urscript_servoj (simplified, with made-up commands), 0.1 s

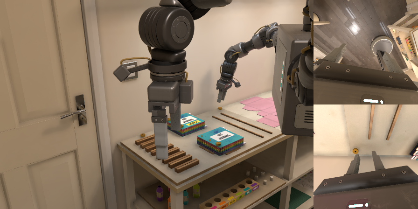R joints 69 88 -101 75 -47 5 104, 356 -745 881, 20 -8 -98, 39 92 1, 36. L joints -7 134 10 112 -70 39 126, 383 501 1247, 0 0 -100, 0 -100 0, 110. Torso joints 811. Base. Camera 258 1029 1521, 25 -90 -35, -97 -25 -4
right: servoj([1.2034, 1.5284, -1.7553, 1.3116, -0.8157, 0.0797, 1.8097])
right: rq_move(170)
left: servoj([-0.1281, 2.3355, 0.1701, 1.9521, -1.2268, 0.6891, 2.1960])
left: rq_move(0)
set_torso([0.811])
set_base([0.000, 0.000, 0.0000])

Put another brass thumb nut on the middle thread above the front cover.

right: servoj([1.3044, 1.4569, -1.9440, 1.1205, -0.7517, 0.1751, 1.8506])
left: servoj([-0.1280, 2.3354, 0.1693, 1.9514, -1.2272, 0.6891, 2.1947])
